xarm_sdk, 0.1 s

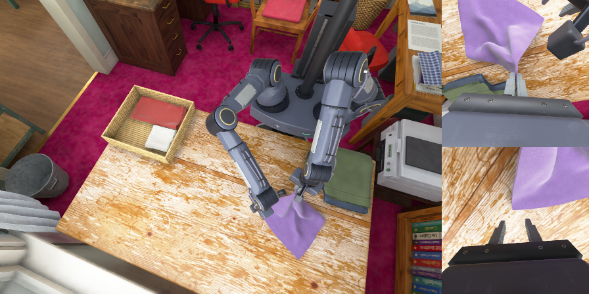R 567 -64 839, 1 -1 -100, 67 74 0, 43. L 451 67 930, 0 0 -100, -35 -94 0, 3. Base. Camera 750 -135 1837, -38 -17 -91, -33 94 -4
right.set_servo_cartesian([567.4, -64.0, 839.3, -179.9, 0.5, 137.9])
right.set_gripper_position(329)
left.set_servo_cartesian([450.5, 66.7, 930.4, 180.0, 0.2, -20.5])
left.set_gripper_position(22)
base.move(0.0, 0.0, 0.0)

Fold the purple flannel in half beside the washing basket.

right.set_servo_cartesian([557.5, -57.5, 821.7, -180.6, 0.4, 139.4])
left.set_servo_cartesian([450.5, 66.6, 930.3, 180.0, 0.2, -20.4])
left.set_gripper_position(0)
base.move(0.1, 0.2, 0.0)
